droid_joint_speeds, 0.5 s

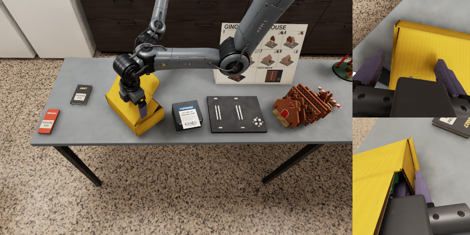R joints 9 28 -64 89 19 -36 42, 446 -73 964, 68 23 -70, 26 -96 -6, 16. L joints 9 -2 -26 83 43 -92 2, 448 115 1007, 0 0 -100, 32 -95 0, 93. Torso joints 722. Base. Camera 516 624 1678, -25 -49 -83, -91 40 3

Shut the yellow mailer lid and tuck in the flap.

[-0.05, 0.08, -0.01, 0.15, 0.05, -0.05, -0.04, 0.74, 0.00, 0.00, 0.00, 0.00, 0.00, 0.00, 0.00, 0.00, 0.000, 0.000, 0.000, 0.000]
